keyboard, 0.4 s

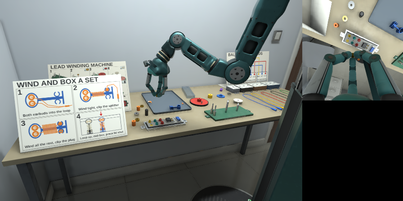R 31 290 750, -4 100 1, 98 4 19, 8, tips 0 -12 152, 11 6 152, -11 6 153. Base. Camera 468, 0 40 92, 100 -1 0

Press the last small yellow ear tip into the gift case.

> a21 f24 s15 k1 q1 l2 x8
